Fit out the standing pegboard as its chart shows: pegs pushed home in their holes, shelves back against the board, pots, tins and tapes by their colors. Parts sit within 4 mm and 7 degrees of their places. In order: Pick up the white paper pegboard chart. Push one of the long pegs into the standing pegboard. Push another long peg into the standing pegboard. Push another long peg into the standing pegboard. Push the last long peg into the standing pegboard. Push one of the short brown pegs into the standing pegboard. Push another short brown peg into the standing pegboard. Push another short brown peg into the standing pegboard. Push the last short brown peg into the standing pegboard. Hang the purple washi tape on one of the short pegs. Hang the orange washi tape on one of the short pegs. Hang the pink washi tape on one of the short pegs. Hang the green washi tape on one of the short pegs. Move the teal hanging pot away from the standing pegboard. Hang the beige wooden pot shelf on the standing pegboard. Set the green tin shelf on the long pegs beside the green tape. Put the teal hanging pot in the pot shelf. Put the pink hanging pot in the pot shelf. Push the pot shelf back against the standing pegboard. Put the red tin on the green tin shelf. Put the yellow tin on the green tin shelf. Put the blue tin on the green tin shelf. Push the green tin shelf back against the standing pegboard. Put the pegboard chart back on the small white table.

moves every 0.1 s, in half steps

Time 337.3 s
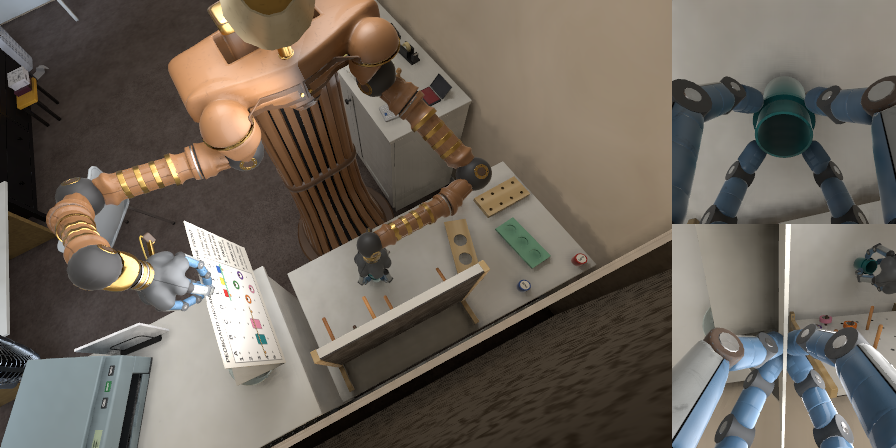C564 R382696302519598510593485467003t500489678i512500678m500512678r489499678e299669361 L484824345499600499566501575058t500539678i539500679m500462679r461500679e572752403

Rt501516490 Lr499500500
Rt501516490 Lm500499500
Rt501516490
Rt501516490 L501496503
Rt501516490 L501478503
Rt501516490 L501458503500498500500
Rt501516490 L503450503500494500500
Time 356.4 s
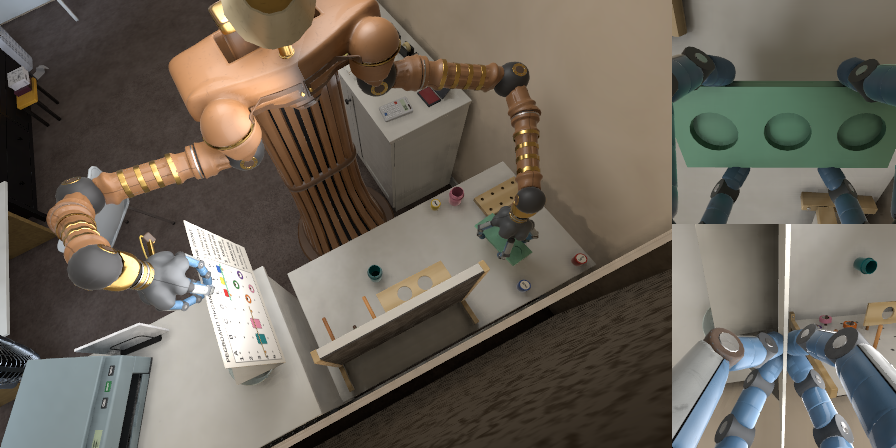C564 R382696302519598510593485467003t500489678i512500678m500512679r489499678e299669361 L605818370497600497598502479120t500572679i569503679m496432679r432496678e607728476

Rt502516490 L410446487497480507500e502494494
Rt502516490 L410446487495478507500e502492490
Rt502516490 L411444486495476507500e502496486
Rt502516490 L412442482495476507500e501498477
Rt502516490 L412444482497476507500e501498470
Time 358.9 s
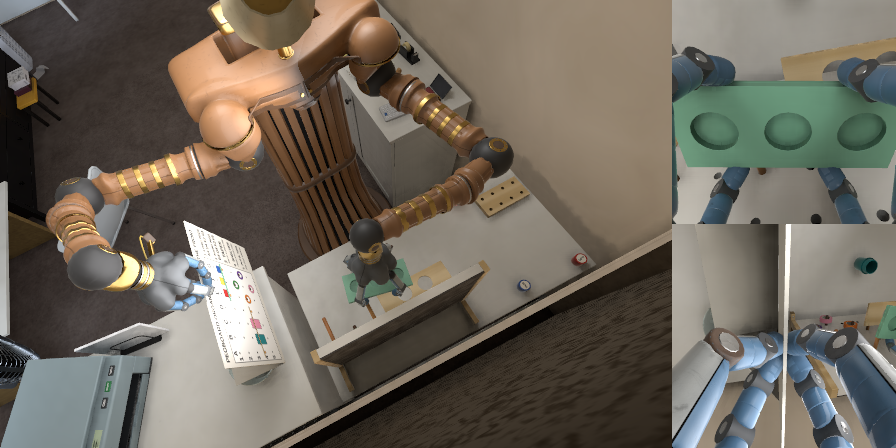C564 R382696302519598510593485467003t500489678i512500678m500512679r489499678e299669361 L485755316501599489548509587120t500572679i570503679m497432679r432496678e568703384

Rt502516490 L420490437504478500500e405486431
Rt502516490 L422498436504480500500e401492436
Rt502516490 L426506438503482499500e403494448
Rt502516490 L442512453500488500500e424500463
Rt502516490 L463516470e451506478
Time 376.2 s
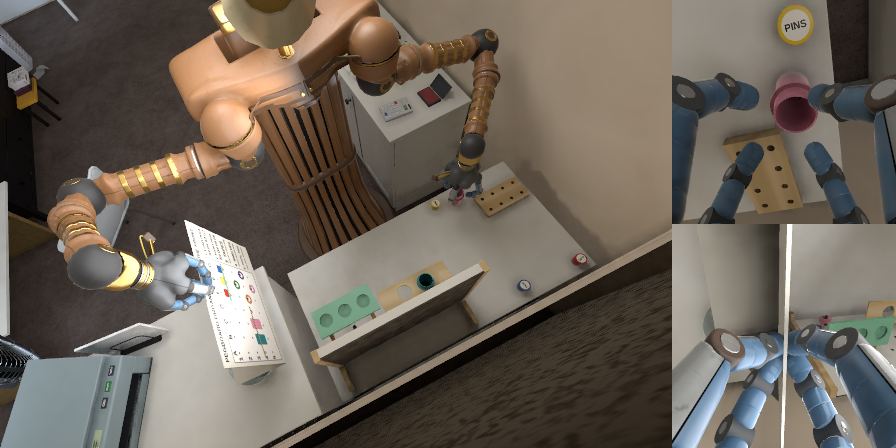C564 R382696302519598510593485467002t500490678i512500678m500512678r489500678e299670360 L571812422500600500413500550064t500542679i542500679m500458679r458500679e592732524

Rt502517488 L508516523501486498500
Rt502517488
Rt502517488
Rt502518489m489481488 L499498502500500500500
Rt502518489 L499502502
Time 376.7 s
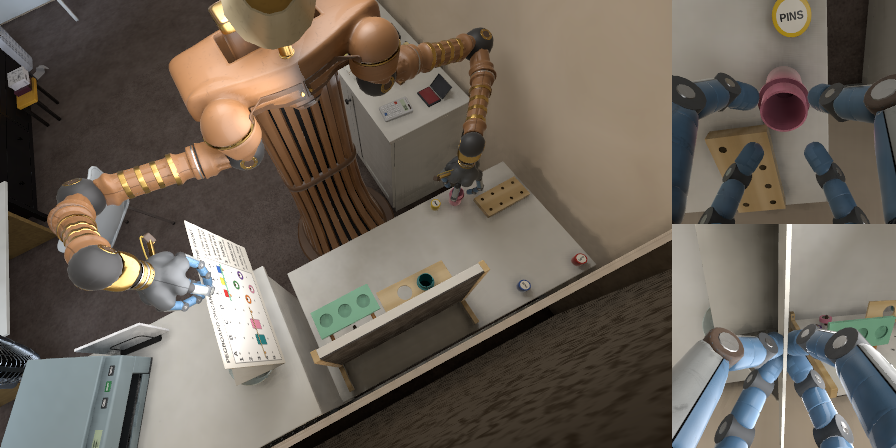C564 R382696302519598510593485467003t500489678i512500678m500512678r489500678e299670360 L572814425500600500410500544064t500542679i542500679m500458679r458500679e590733527

Rt502518489 L501520503
Rt502518489 L501538503
Rt502518488 L501544503
Rt502518488 L499538502t500496500i497500500m500503500r504500500
Rt502517488 L499522502t500494500i495500500m500505500r506500500
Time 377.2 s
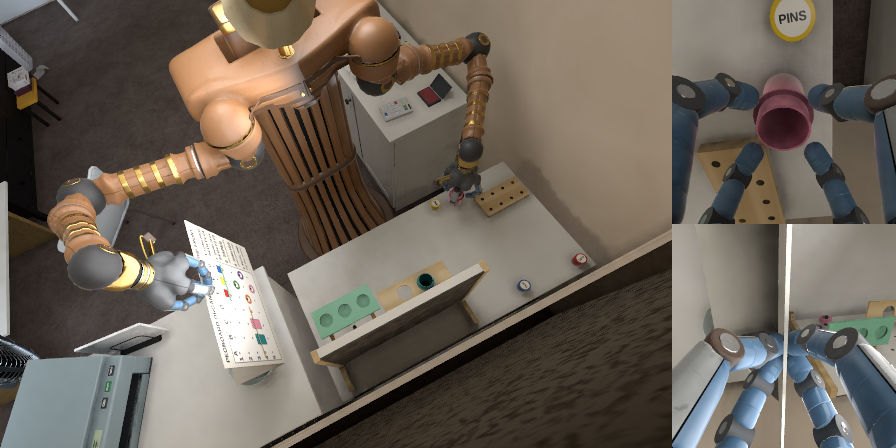C564 R382696302519598510593485467003t500490678i512500678m500512679r489500678e299670360 L573823425500600500410500544063t500541679i542500679m500458679r459500679e588738527

Rt502517488 Lt500494500
Rt502517489 Lt500494500i495500500m500505500r506500500
Rt502518489 Lt500494500i495500500m500505500r506500500
Rt502517489 Lt500494500i495500500m500505500r506500500
Rt502518489 Lt500494500i495500500m500505500r506500500
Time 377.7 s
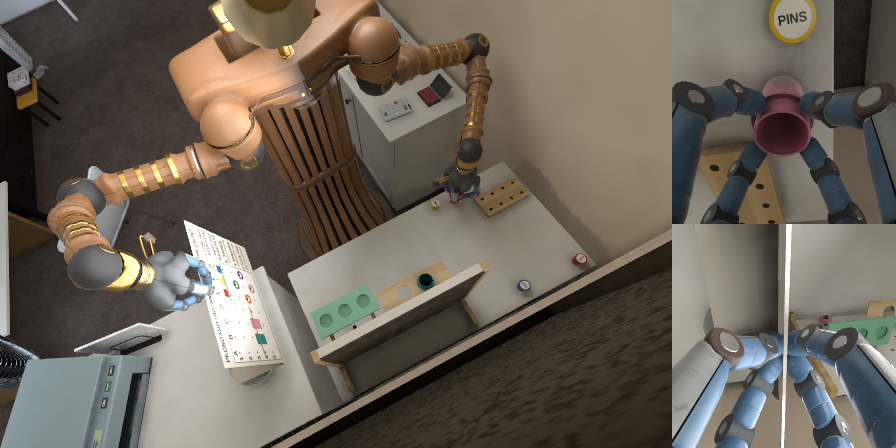C564 R382696302519598510593485467003t500489678i512500678m500512679r489500678e299670360 L572824425500600500410500544047t500532680i535500679m500465679r467500680e588739527

Rt502518489 Lt500499499i498500500m500500499r501500499
Rt502518489 Lt500496498i495500498m500506498r506500497
Rt502517488i480489486 Lt500492496i491500496m500510496r511500495
Rt502517488 Lm500511496
Rt502517488
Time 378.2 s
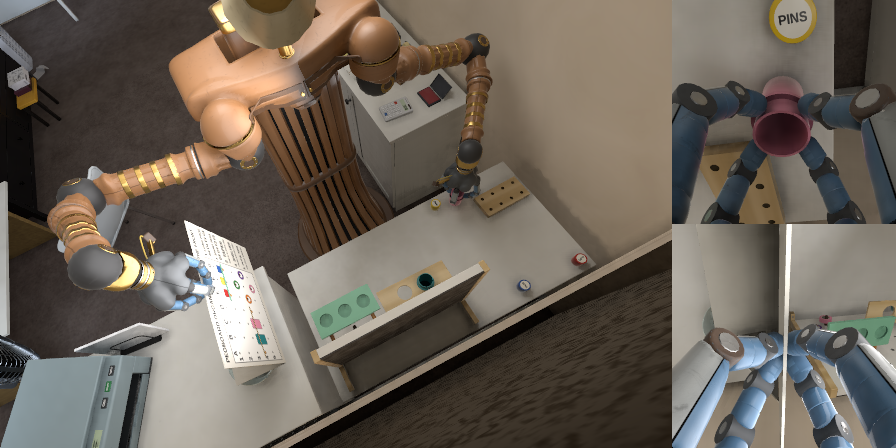C564 R382696302519598510593485467003t500489678i512500678m500512679r489500678e299670360 L572824425500600500410500544045t500530679i533499679m500466679r469500679e588739527

Rt502517489 Li491501496
Rt502517489 Lr510499496
Rt502517489i480489487
Rt502517489
Rt502517489
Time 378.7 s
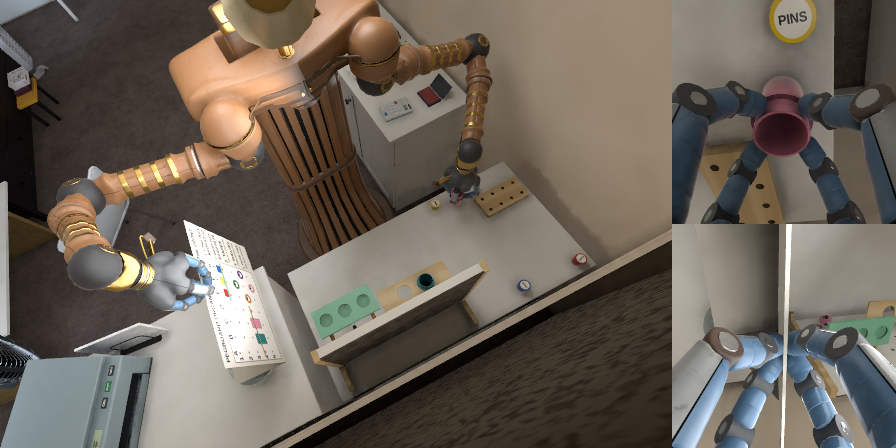C564 R382696302519598510593485467003t500489678i512500678m500512679r489500678e299670360 L572824425500600500410500544045t500530679i533500679m500466679r469500679e588739527

Rt502517489
Rt502517489m489481487 L499496502
Rt502517489 L501482503
Rt502517489 L500468500500502500500
Rt502517489 L493464491499508502500e518476483
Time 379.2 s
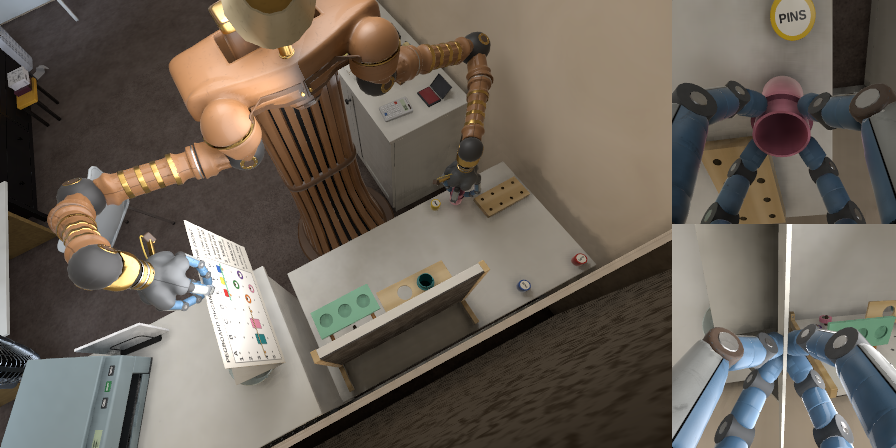C564 R382696302519598510593485467003t500489678i512500678m500512678r489500678e299670360 L572820425500600500411500545045t500530679i533500679m500466679r469500679e589737527

Rt502517489 L486466475499518502500
Rt502517489 L471466449500526500500
Rt502517489 L458464427500530500500
Rt502517489 L451462418499530502500
Rt502517489 L449462417499528502500
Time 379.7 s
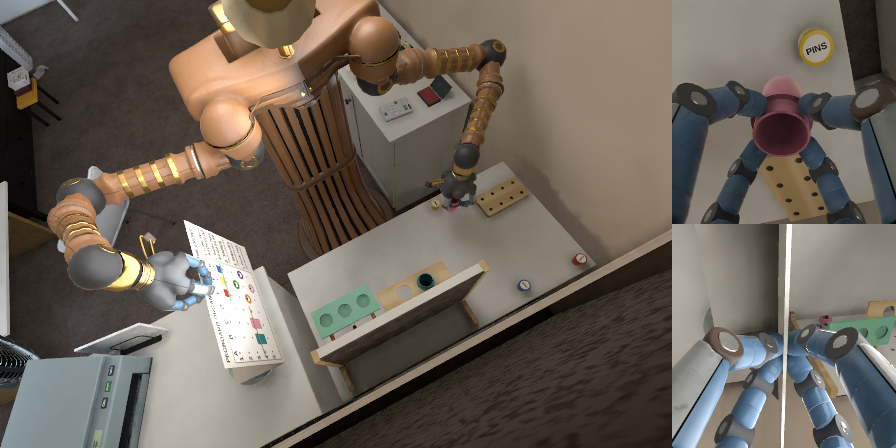C564 R383696302519598510593485467003t500489678i512500678m500512678r489500678e299670360 L564810410499600500424500565045t500530679i533500679m500466679r469500679e599734508

Rt502517489 L446462420497528501500e536490385
Rt502517489 L445460422497528501500
Rt502517489 L445460424498528499500
Rt502517489 L443460423500526500500
Rt502517489 L443460423499526502500
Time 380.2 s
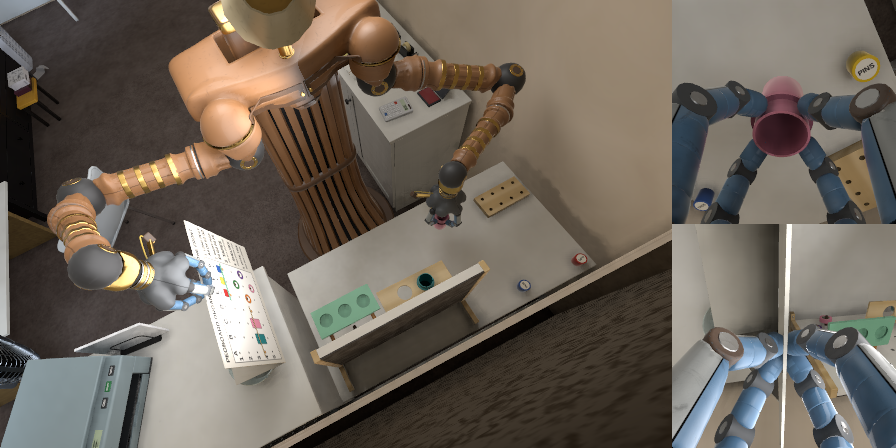C564 R382696302519598510593485467003t500489678i512500678m500512678r489500678e299670360 L549800387500600500443500582045t500530679i533500679m500466679r469500679e606731475

Rt502517489 L442460425497528501500e502480384
Rt502517489 L441460427497528501500e495474384
Rt502517489 L441458427498528499500i491499496m499510496
Rt502517489 L443458427498528499500
Rt502517489 L443458427497530501500
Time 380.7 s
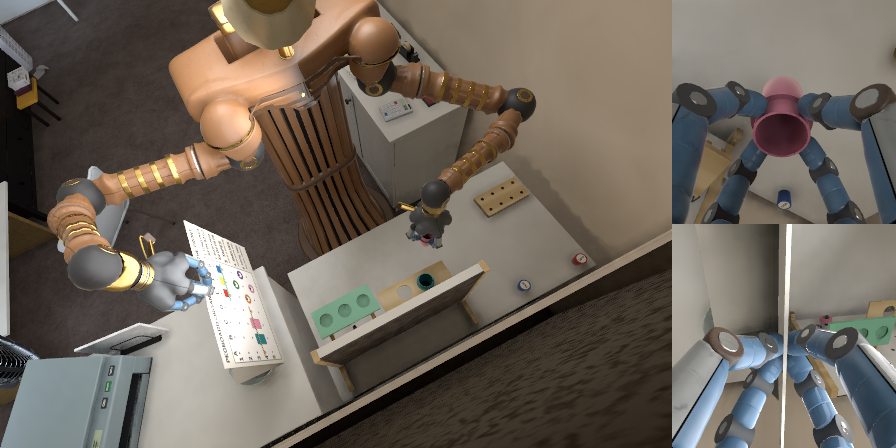C564 R382696302519598510593485467003t500489678i512500678m500512678r489500678e299670360 L532788366500600500467500594045t500530679i533499679m500466679r469500679e604725442

Rt502517489 L444458426497530501500e470470397
Rt502517489 L444458425498530499500
Rt502517489 L445460424496532498500
Rt502517489 L448462421496534499500
Rt502517489 L454466417496534498500e455472415
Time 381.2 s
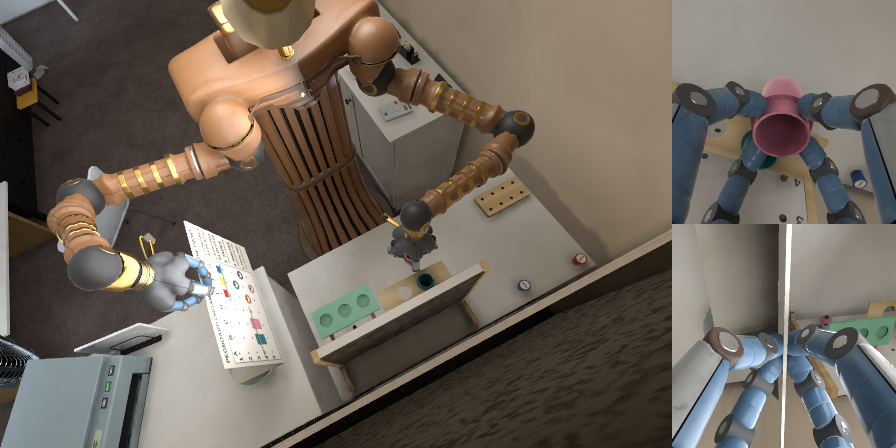C564 R382697302519598510593485467003t500489678i512500678m500512678r489500678e299669360 L517778344500600499497501600045t500530679i533499679m500466679r469500679e594717415

Rt502517489 L460472413496534498500e452470420
Rt502517489 L472484409496536499500e451476429
Rt502517489 L482496411497534497500
Rt502517490 L494512435496524498500
Rt502517490 L502522464496512498500
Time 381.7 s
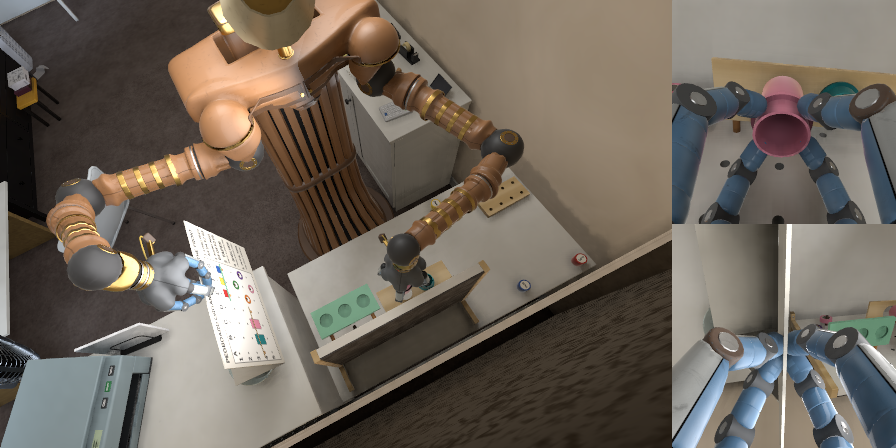C564 R382697302519598510593485467003t500489678i512500678m500512678r489500678e299669360 L509775320501600498527502596045t500530679i533499679m500466679r469500679e581711397

Rt502517489 L505518487496504498500
Rt502517489 L504506500
Rt502517489
Rt502517489
Rt502517489 Lt500494497i492501496r510498496
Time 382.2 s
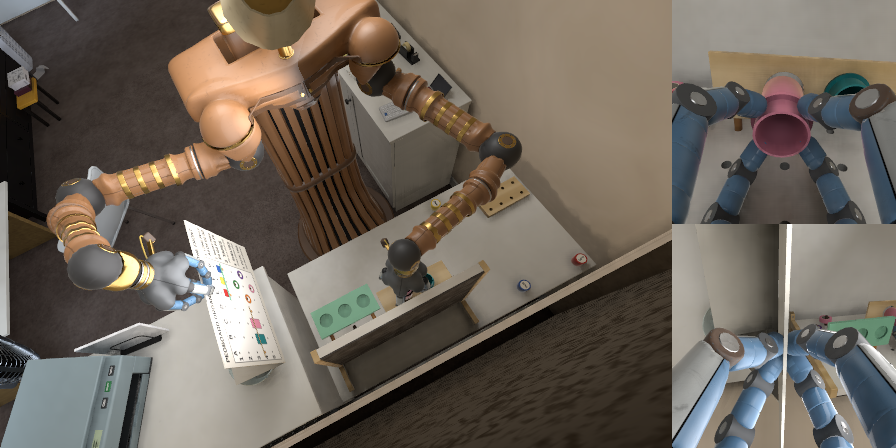C564 R382696302519598510593485467003t500489678i512500678m500512678r489500678e299669360 L510777318502600497529503596045t500530679i533499679m500466679r469500679e581713396

Rt502517489
Rt502517489 L502502505498500499500
Rt502517489 L503508508496500500500
Rt502517489 L504514506496500500500
Rt502517489 L502518505
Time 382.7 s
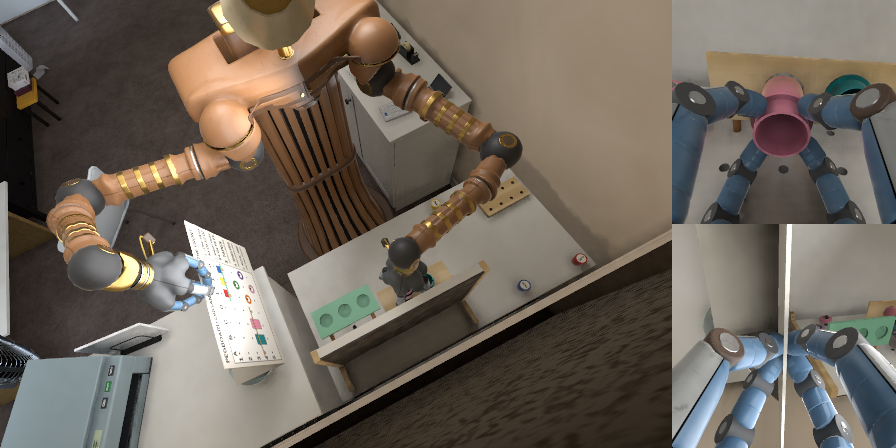C564 R382696302519598510593485467003t500489678i512500678m500512678r489500678e299669360 L510779319502600494529505596045t500530679i533499678m500466679r469500679e582714398

Rt502517489 L501524503
Rt502517489 L502534501
Rt502517489 L502542501e494518498
Rt502517489 L501544503e494518498
Rt502517489 L501538503
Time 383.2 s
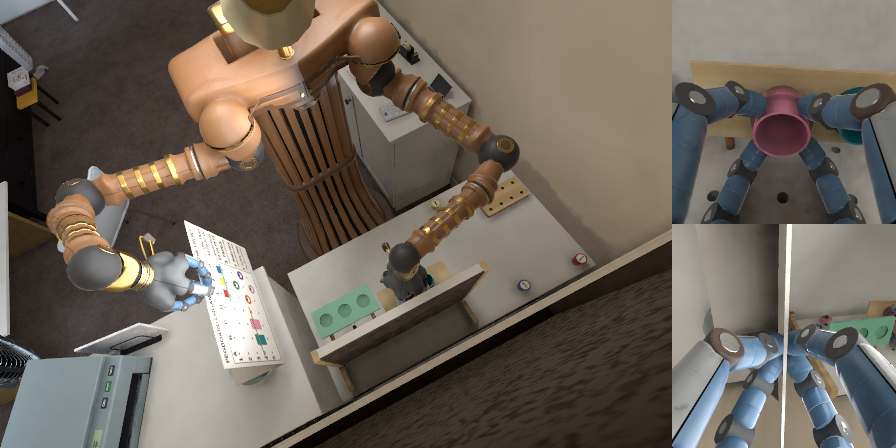C564 R382696302519598510593485467003t500489678i512500678m500512678r489500678e299669360 L511788318502600495529505596045t500530679i533499678m500466679r469500679e581719398

Rt502517489 L500528504
Rt502517489 L500516504
Rt502517489
Rt502517489
Rt502517489
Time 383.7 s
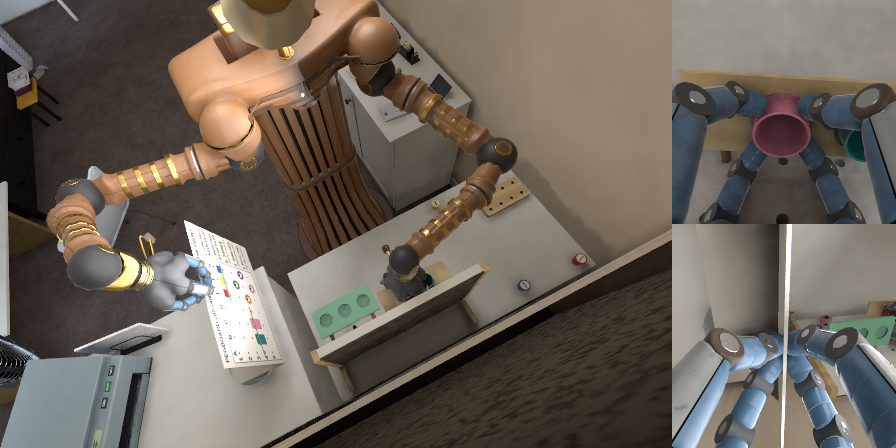C564 R382696302519598510593485467003t500489678i512500678m500512678r489500678e299669360 L510794318502600494529505596045t500530679i533499678m500466679r469500679e581721398

Rt502517489 Li492500497m499511495
Rt502517489 Lt500497499i496500499m500506498r505499498
Rt502517489 Lt500499500i499500500m500500501r501500500
Rt502517489 Lt500501500i501500500m500499500r499500500
Rt502517489 Lt500502500i502500500m500499500r498500500
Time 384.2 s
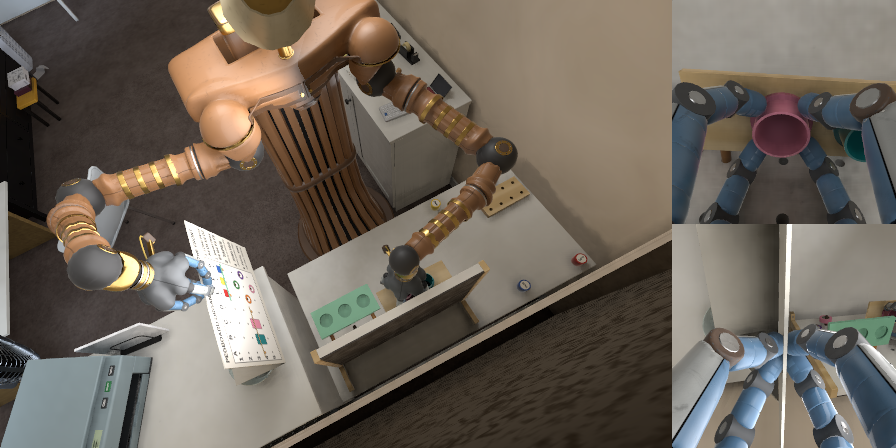C564 R382696302519598510593485467003t500489678i512500678m500512678r489500678e299670360 L510794318502600494529505596047t500531679i534499679m500464680r468500679e581721398

Rt502517489 Lt500503499i502500499m500498499r498500499
Rt502517489 L501500503t500503500i503500500m500497500r497500500
Rt502517489 Lt500507500i506500500m500494500r493500500
Rt502517489 Li504500501m500496500r494500500
Rt502517489 Lm500499500
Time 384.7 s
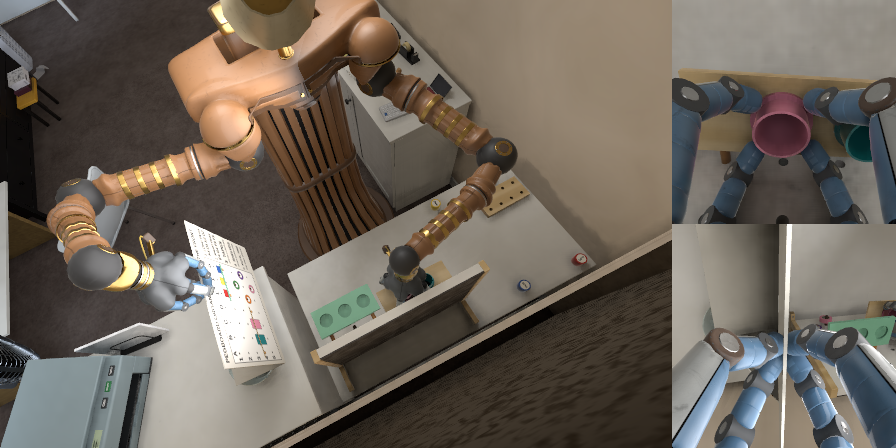C564 R382696302519598510593485467003t500489678i512500678m500512678r489500678e299669360 L511794318502600494529505596057t500537679i539499678m500460679r463500679e581722398

Rt502517489
Rt502517489 Lt500501500i500501500
Rt502517489
Rt502517489 L501488503
Rt502517489 L500468504
Rt502517489 L500454506498500499500
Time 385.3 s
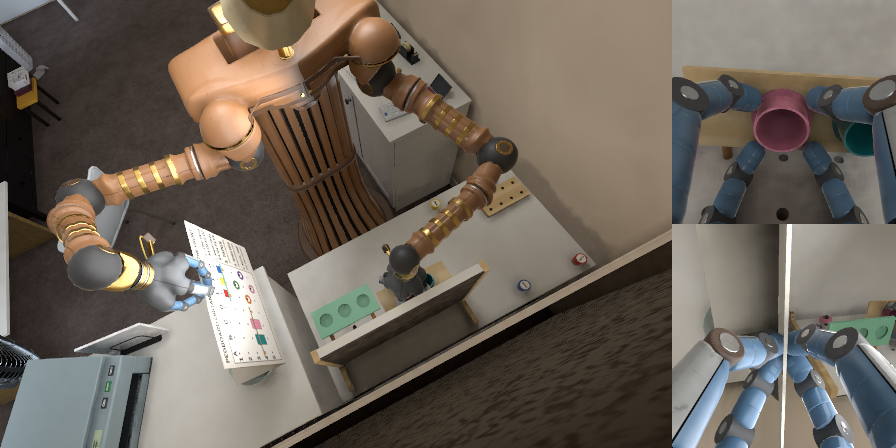C564 R382696302519598510593485467003t500489678i512500678m500512678r489500678e299669360 L510791318502600494529505596060t500540679i540500679m500460679r460500679e581720398

Rt502517489 L500450511496498500500e509472504
Rt502517489 L498458532486496498500
Rt502517489 L495472565472494495500
Rt502517489 L495500587463496489500
Rt502517489 L492534594459498483500
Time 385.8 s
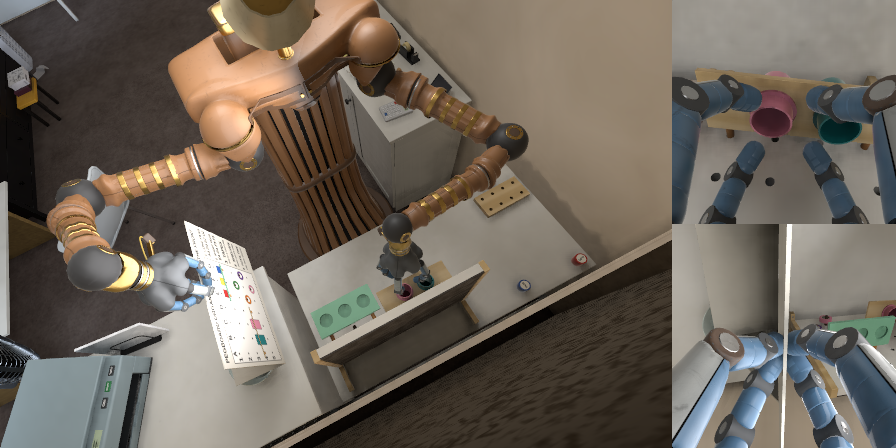C564 R382696302519598510593485467003t500489678i512500678m500512678r489500678e299670360 L510783330507597475526522594060t500540679i540500679m500460679r460500679e590717408

Rt502517489 L490564582460502477500
Rt502517489 L490584563464504472500e494540504
Rt502517489 L496580537470506473500
Rt502517489 L501562513479506478500
Rt502517489 L508538497489504485500
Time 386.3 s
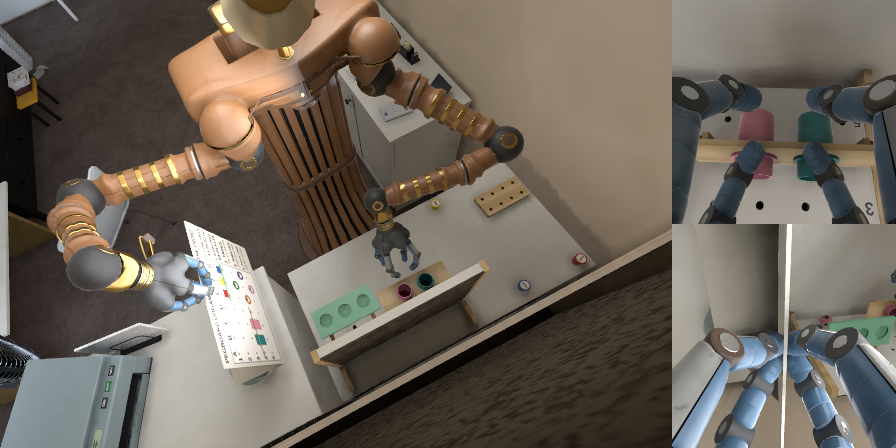C564 R382697302519598510593485467003t500489678i512500678m500512678r489500678e299670360 L509802342525580446537543582060t500540679i540500679m500460679r460500679e589728412

Rt502517489 L512516486
Rt502517489 L512502481
Rt502517489 L512498481e500488496
Rt502517489 L510496480m499500500
Rt502517489 L510496480
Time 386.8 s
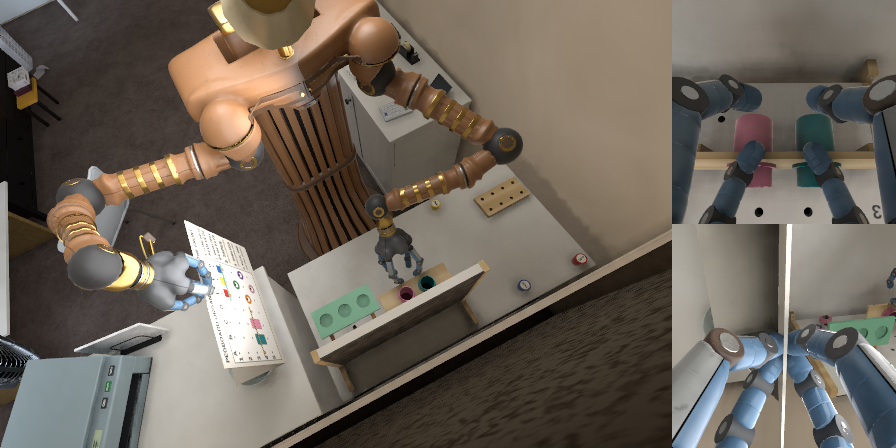C564 R382696302519598510593485467003t500489678i512500678m500512678r489500678e299670360 L512803337527579445539543581060t500540679i540500679m501460679r460500679e589727410

Rt502517489 L508498486
Rt502517489
Rt502517489
Rt502517489
Rt502517489
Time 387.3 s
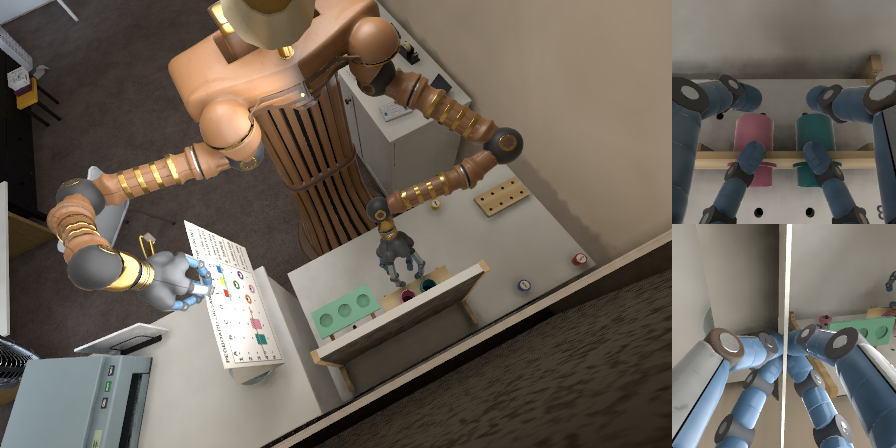C564 R382696302519598510593485467003t500489678i512500678m500512678r489500678e299670360 L513803335527579445539543581060t500540679i540500679m500460679r460500679e589726410

Rt502517489
Rt502517489
Rt502517489
Rt502517489
Rt502517489
Rt502517489
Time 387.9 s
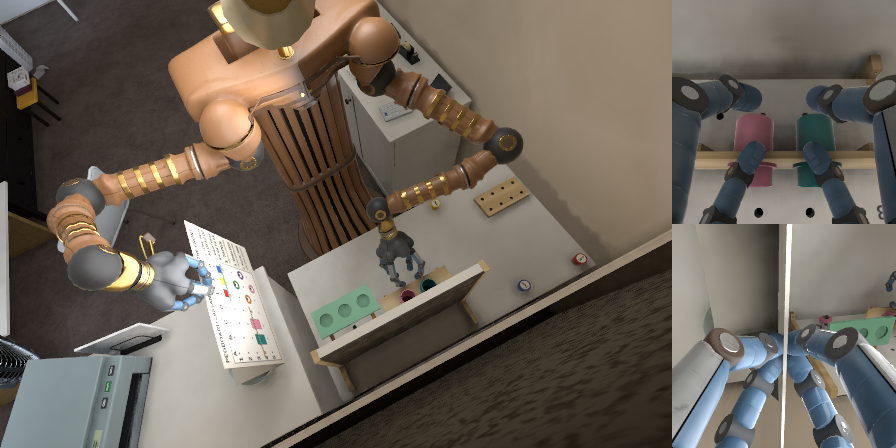C564 R382696302519598510593485467003t500489678i512500678m500512678r489500678e299670360 L513803335527579445539543581060t500540679i540500679m500460679r460500679e589726410

Rt502517489
Rt502517489
Rt502517489 L495498511
Rt502517489 L486498529500498500500
Rt502517489 L490500546500488500500t500498499i497500499m500504499r503500499
Rt502517489 L511502552502468501500t500495498i493500497m500508497r507500497e490534498
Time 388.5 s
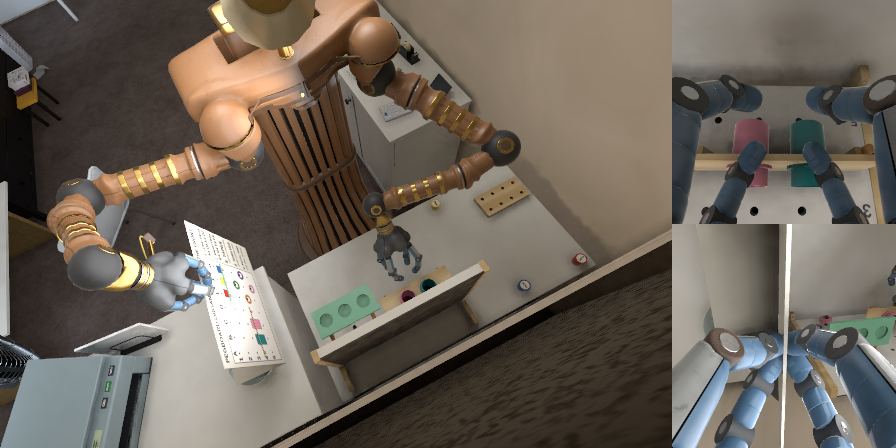C564 R382696302519598510593485467003t500489678i512500678m500512678r489500678e299670360 L511803342530579447533543584057t500539678i539500678m500462679r461500678e588729410

Rt502517489 L538506556505454504500t500499500i498500500m500503499r502500500e497540514
Rt502517489 L564510556505450504500i502500501m500498501r499500501e511540537
Rt502517489 L584512553505450504500i502500501m500498501r498500501e522528552
Rt502517489 L592512550504452506500i501500501m500497501r499500501e532488548
Rt502517489 L596512545502456505500e537476554
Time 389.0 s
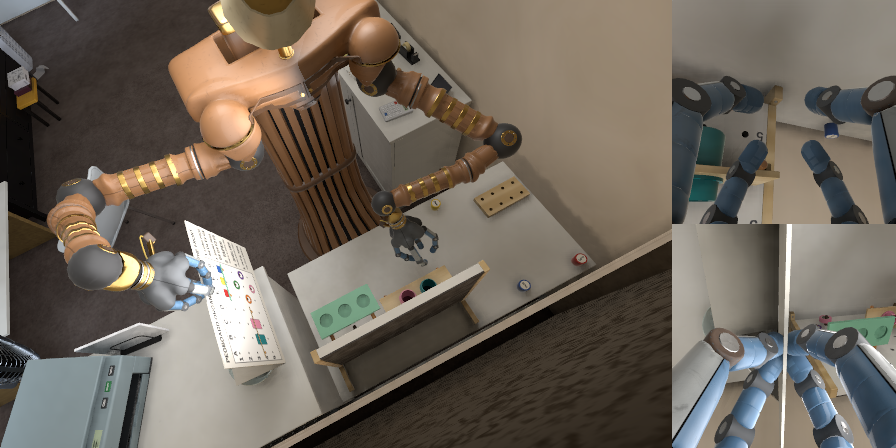C564 R382696302519598510593485467003t500489678i512500678m500512678r489500678e299670360 L532807356545583467491541591056t500538679i538500679m500463679r462500679e592735421

Rt502517489 L598510540502460505500e537488569
Rt502517489 L600510536503462508500e534500581
Rt502517489 L601510532501464507500e532504586
Rt502517489 L603508529499466508500t500499500i497500499m500502499r503500499e526502586
Rt502517489 L604508525499468508500t500496499i493500498m500507498r507500498e523498583
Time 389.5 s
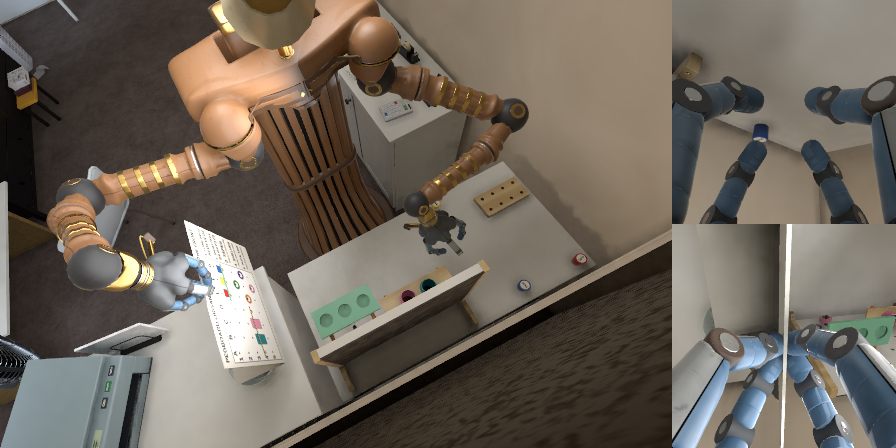C564 R382696302519598510593485467003t500489678i512500678m500512678r489500678e299670360 L559810365547587484458538582056t500538678i537500679m500463678r463500679e602734443

Rt502517489 L606508521499470508500t500499500i498500499m500502500r502500499e518498578
Rt502517489 L605508517498472510500i502500501m500499501r498500501e513498574
Rt502517489 L604510516498474510500r496500501e511496569
Rt502517489 L605508512496476509500e507500563
Rt502517489 L607508509494476510500r499500500e505500558
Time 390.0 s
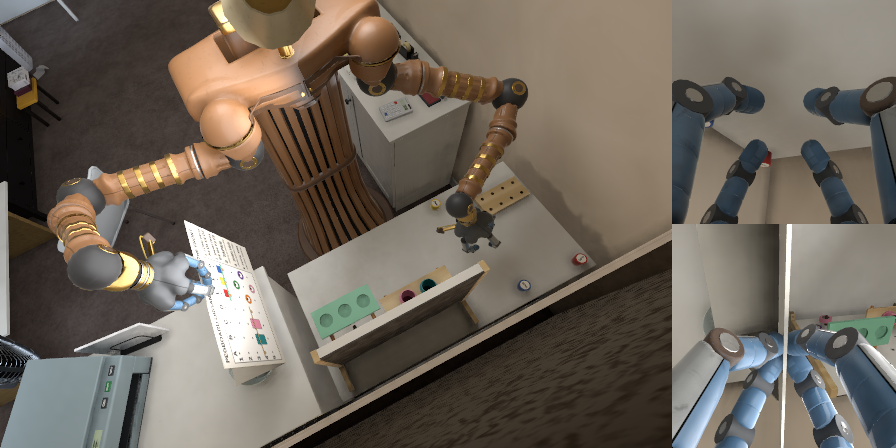C564 R382696302519598510593485467003t500489678i512500678m500512678r489500678e299670360 L585812369542591494437534570054t500537678i537500679m500463679r463500679e605733464

Rt502517489 L607508507494478510500e503500551
Rt502517489 L608508505492480510500e501500541
Rt502517489 L606508500491482511500e499504534
Rt502517489 L605508497491482511500t500499500i497500499m500502499r502500499e497506523
Rt502517489 L606508493489484511500t500496499i492500498m500507498r507500498e497508514
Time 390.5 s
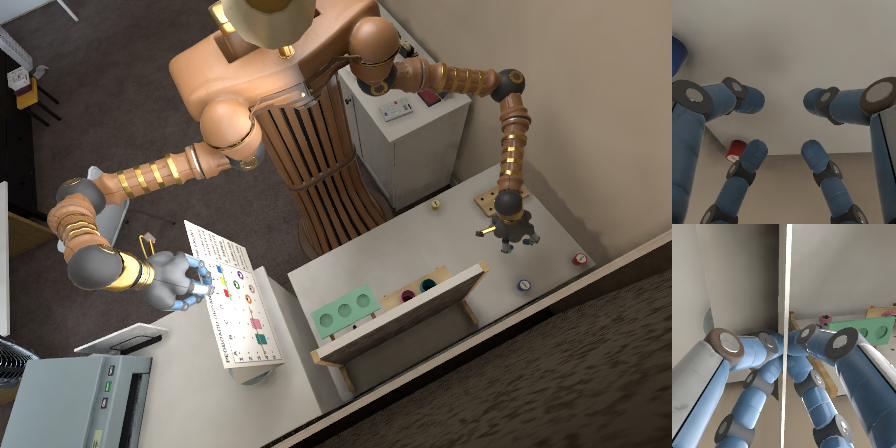C564 R382696302519598510593485467003t500489678i512500678m500512678r489500678e299670360 L614815369532595495421530553054t500537678i537500679m500463679r463500679e605734474

Rt502517489 L605510491489486511500t500499500i498500499m500502500r501500500e498508506
Rt502517489 L604510488489486511500i502500501m500498501e497510497
Rt502517489 L604510484487488512500t500501501i503500501m500497501e496512488
Rt502517489 L603510481485490511500e497510480
Rt502517489 L601512478485490509500
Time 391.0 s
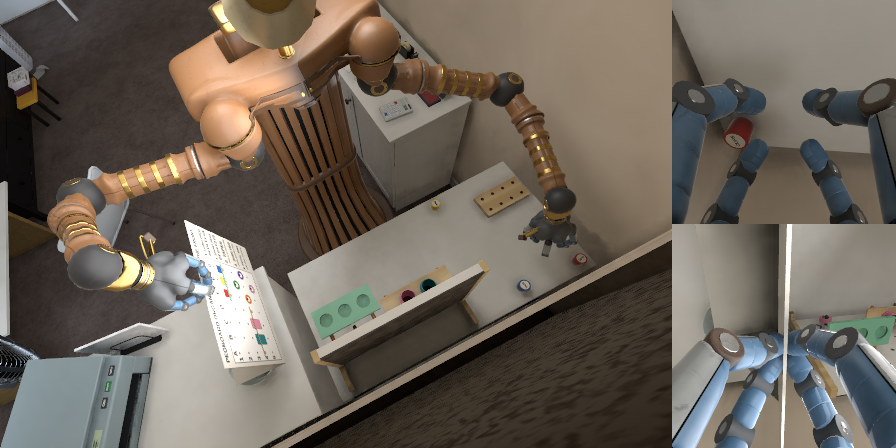C564 R382696302519598510593485467003t500489678i512500678m500512678r489500678e299670360 L643819364521597489411524540052t500536679i535500679m500464679r464500678e605736473

Rt502517489 L601512474485492511500
Rt502517489 L598516471483494510500r501500500
Rt502517489m490481487 L591518468484494508500
Rt502517489 L580518468486494507500
Rt502517489 L562520474e482518422
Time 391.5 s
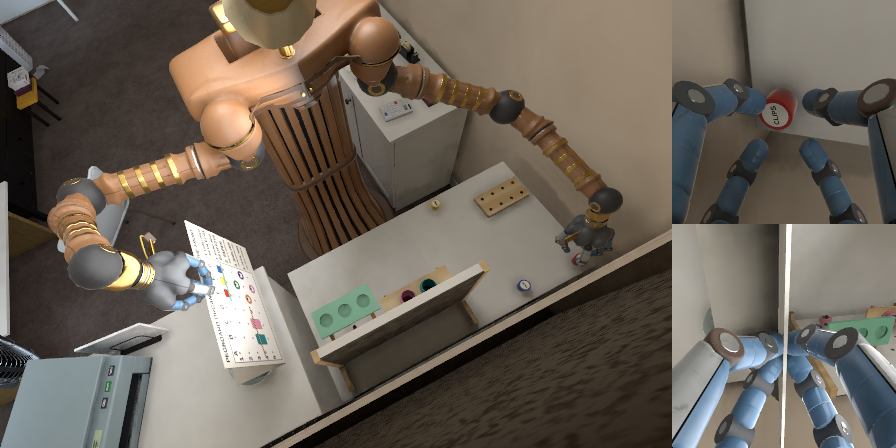C564 R383696302519598510593485467003t500489678i512500678m500512678r489500678e299670360 L671824355511597477406518530052t500536679i535500679m500464679r465500678e603739457

Rt502517489 L541520480496500499500e483514435
Rt502517489 L515514489
Rt502517489 L502502496
Rt502517489
Rt502517489
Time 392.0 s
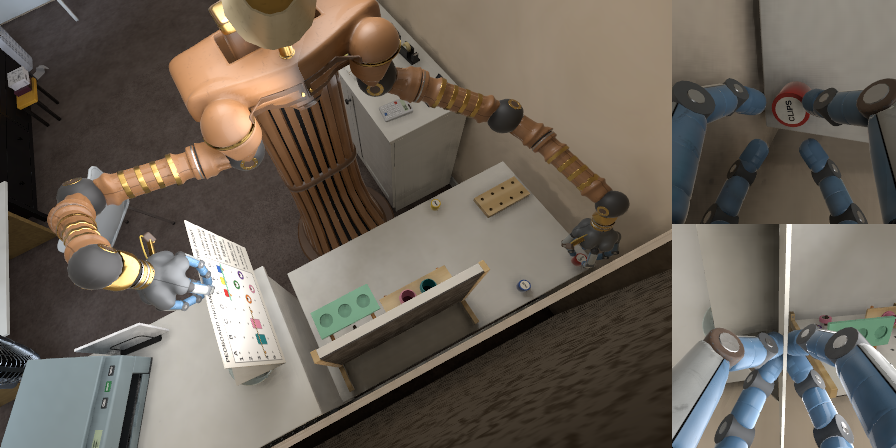C564 R382696302519598510593485467003t500489678i512500678m500512678r489500678e298670360 L675826353512596476406519530052t500536679i535500679m500464679r465500678e601740449

Rt502517489
Rt502517489
Rt502517489 L496498498
Rt502517489
Rt502517489 L497498501
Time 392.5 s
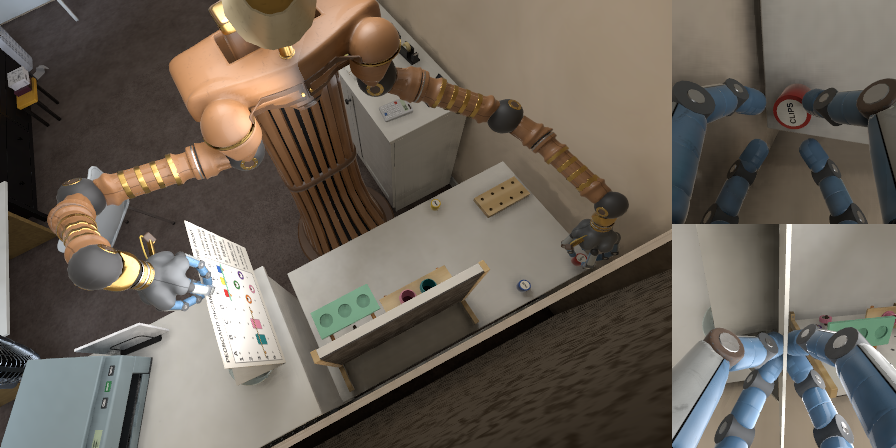C564 R382696302519598510593485467003t500489678i512500678m500512678r489500678e299670360 L674826352512596476407519530052t500536679i535500679m500464679r465500678e601741449

Rt502517489
Rt502517489
Rt502517489 L499500502
Rt502517489 L499514502
Rt502517489 L497534503
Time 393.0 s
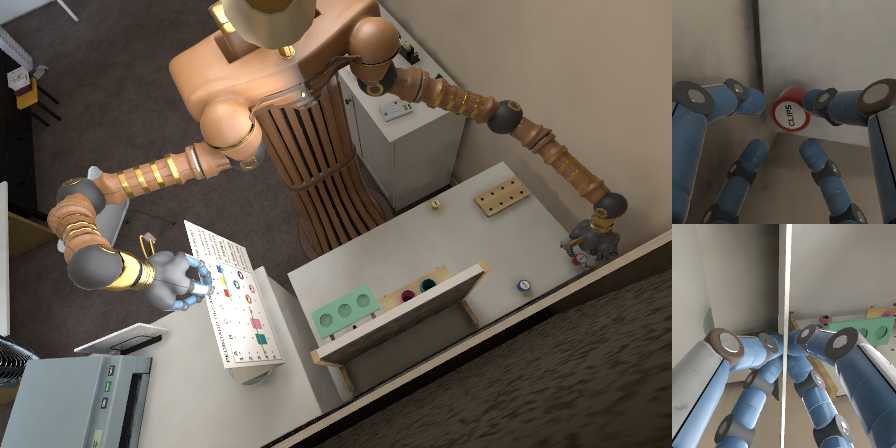C564 R382696302519598510593485467003t500489678i512500678m500512678r489500678e299670360 L674829352512596476407519530052t500536679i535500679m500464679r465500678e600741449

Rt502517489 L497544503
Rt502517489 L499540502t500499500i499500500m500501500
Rt502517489 L499526502t500495500i495500500m500505500r504500500
Rt502517489 Lt500495500
Rt502517489 Lt500495500i495500500m500505500r504500500
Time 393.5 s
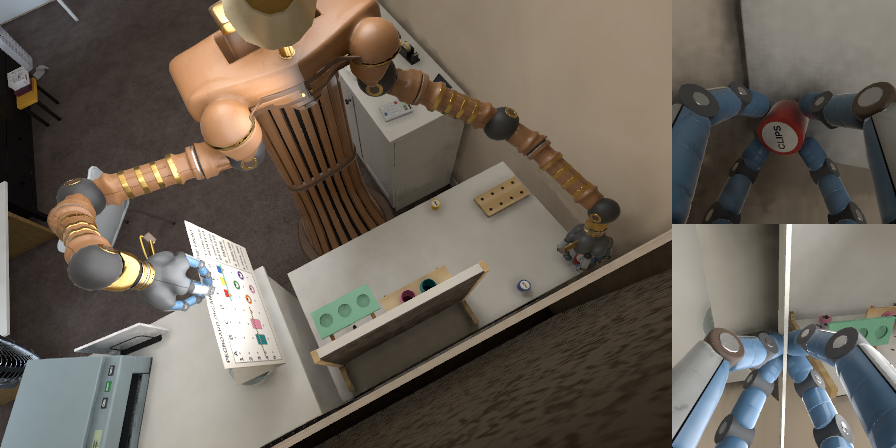C564 R382696302519598510593485467003t500489678i512500678m500512678r489500678e299670360 L674836352512596476407519530043t500531679i531500679m500468679r468500678e598745445

Rt502517489 Lt500495500i495500500m500505500r504500500
Rt502517489 L499498502t500495500i495500500m500505500r504500500
Rt502517489 Lt500499500i495500500m500501500r504500500
Rt502517489 Lt500497498i496500498m500504498r503500499
Rt502517489 Lt500494497i492500496m500509496r507500497
Rt502517489 Lt500493497i491500495m500511495r509500496
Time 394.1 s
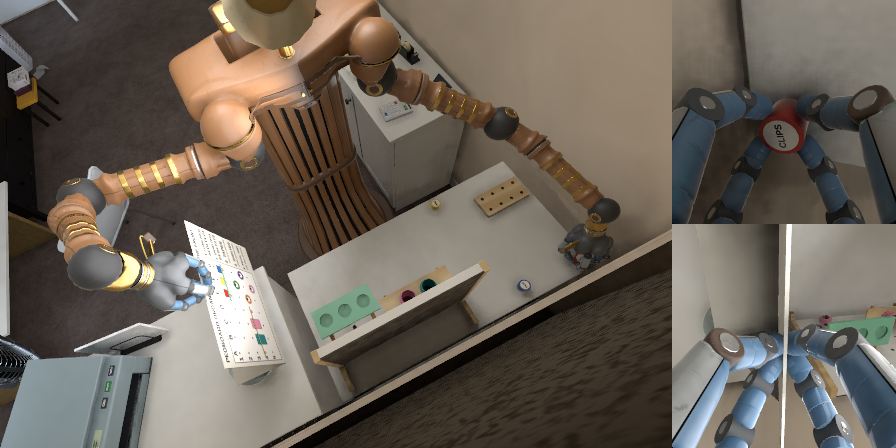C564 R382696302519598510593485467003t500489678i512500678m500512678r489500678e299670360 L674836352512596476407519530038t500528679i528500679m500471679r471500679e598745445

Rt502517489
Rt502517489 Lr508500496
Rt502517489m489481488 Lm501509496
Rt502517489 L499486502
Rt502517489 L499468502
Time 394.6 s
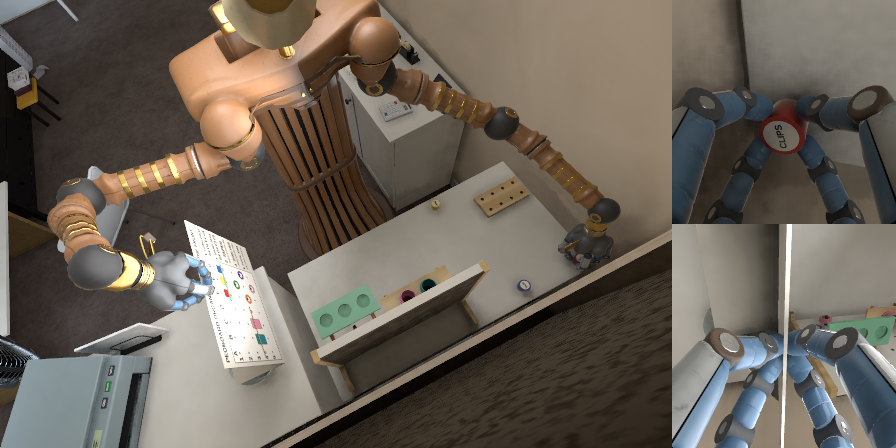C564 R382696302519598510593485467003t500489678i512500678m500512678r489500678e299670360 L674836352512596476407519530037t500528679i527500679m500471679r471500678e598745446

Rt502517489 L490456504e511482520
Rt502517489 L474456507
Rt502517489 L450460512
Rt502517489 L428460514
Rt502517489 L412460516497506501500e506506569
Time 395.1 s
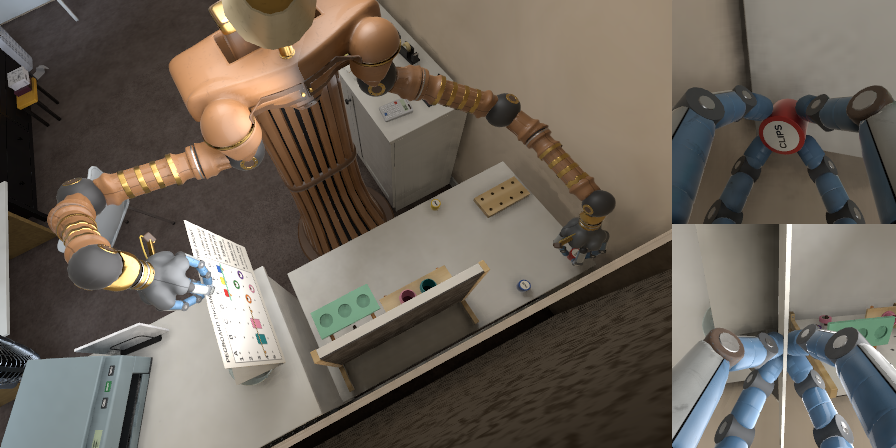C564 R382696302519598510593485467003t500489678i512500678m500512678r489500678e298670360 L664824354513596476407520530037t500528679i527500679m500471679r471500678e601743460

Rt502517489 L405458516497512503500
Rt502517489 L402458514494516504500
Rt502517489 L399458509494520504500
Rt502517489 L398460506494522504500e496504542
Rt502517489 L398460506496522505500e498498536
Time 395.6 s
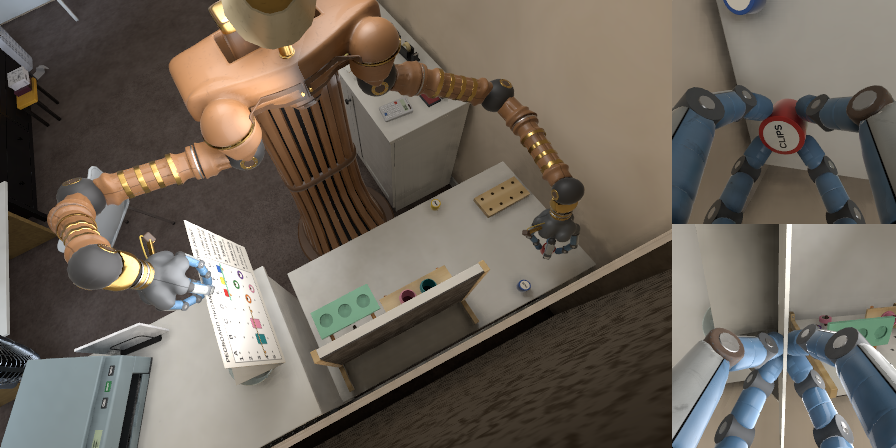C564 R382696302519598510593485467003t500489678i512500678m500512678r489500678e299670360 L637813357508595470412521543037t500528679i527500679m500471679r471500678e601746478

Rt502517489 L399458504496522505500e498500527
Rt502517489 L399456500494522504500e498500521
Rt502517489 L400456496494524504500
Rt502517489 L401456494497526503500
Rt502517489 L402456493497526503500e504492495
